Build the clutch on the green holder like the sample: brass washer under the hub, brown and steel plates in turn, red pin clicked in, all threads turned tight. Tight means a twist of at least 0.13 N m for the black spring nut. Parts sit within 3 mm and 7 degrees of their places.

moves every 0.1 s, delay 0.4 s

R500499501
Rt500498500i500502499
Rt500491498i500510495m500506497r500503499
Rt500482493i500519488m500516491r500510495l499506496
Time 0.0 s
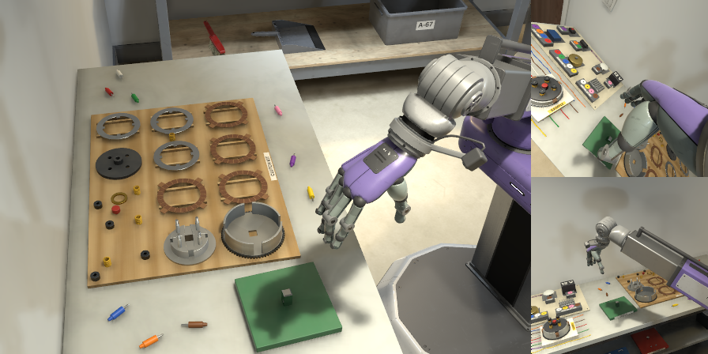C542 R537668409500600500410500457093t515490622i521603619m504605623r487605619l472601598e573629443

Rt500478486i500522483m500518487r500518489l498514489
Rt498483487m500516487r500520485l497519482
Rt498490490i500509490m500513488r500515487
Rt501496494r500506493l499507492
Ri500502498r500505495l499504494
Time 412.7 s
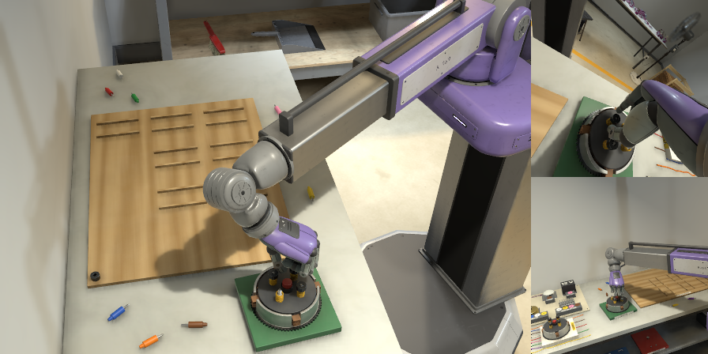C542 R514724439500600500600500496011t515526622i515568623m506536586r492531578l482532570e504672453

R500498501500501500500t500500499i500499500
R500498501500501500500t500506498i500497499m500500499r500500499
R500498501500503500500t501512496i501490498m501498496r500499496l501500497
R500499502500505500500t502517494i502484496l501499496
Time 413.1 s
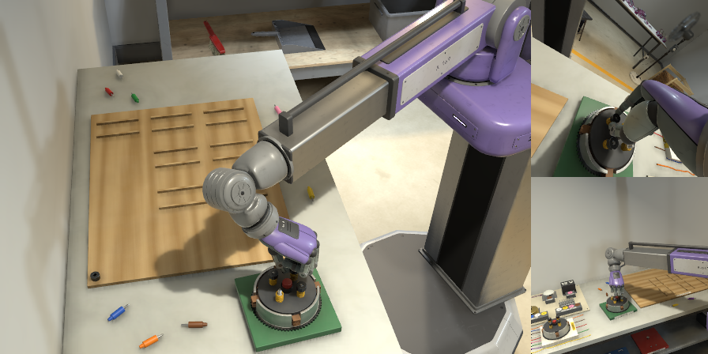C542 R513724438500600500600500496002t515532622i516563622m506536586r492531578l482532570e504672453

R501499502500508500500m500498496r500499496
R501499502500514500500t503518494i503482495m500498496r500499496l501499496
R500499502500523500500m500498496r500499496l501500496
R500499502500539500500t505519493i503484495m500499496r500499496l501500496
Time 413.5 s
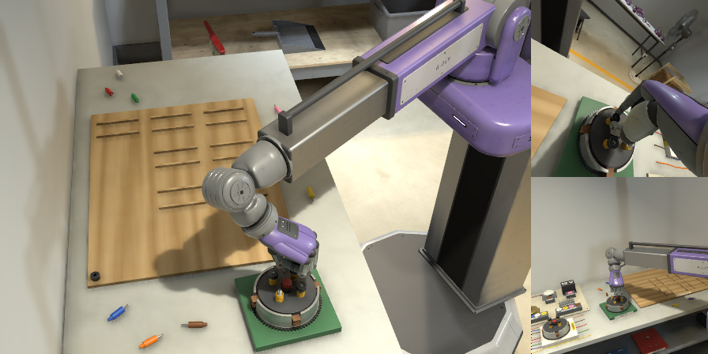C542 R513724438500600500600500493000t515534621i516562622m506535584r492531577l483532568e504672454

R500499502499553500500m500499496r500499496l501500496
R501499503499561500500m500499496r500499496l501500496
R501499503499564500500m500499496r500499496
R501499502500564500500t507519493m500499496r500499496l500500498
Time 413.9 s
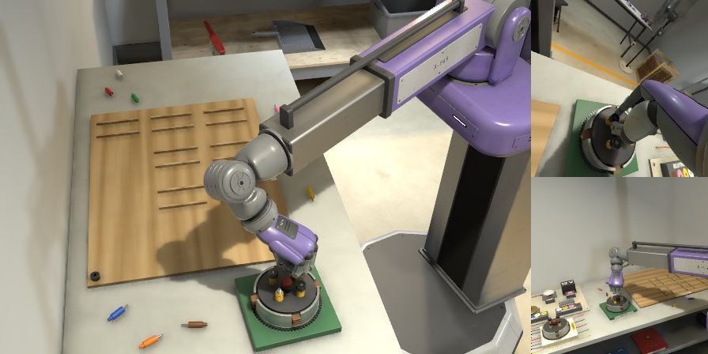C542 R513724438500600501595500470000t513535622i516559622m507533579r492530572l483531563e504672458

R502499502500564501500
R502499502500564501500t508519493i501487496m500500498r500500497l500500499
R503499502499563501500
R503499502499562501500t509519493m500501498r500501498
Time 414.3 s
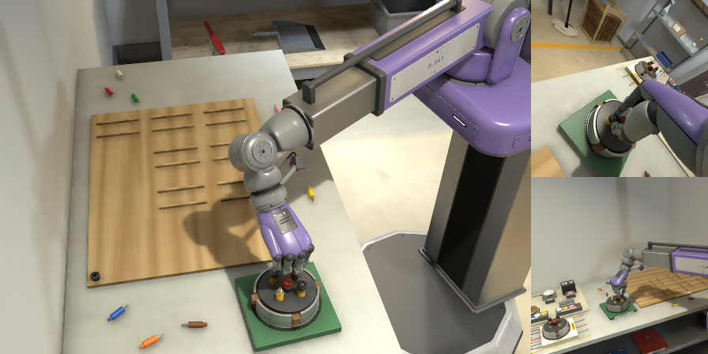C542 R513724438501600501544500410000t512535622i517558622m507531574r492528568l484531558e514671476

R503499501499559502500
R503499500500558502500
R503499499500558501500t509519493m500501499r499500498
R502499499500560501500
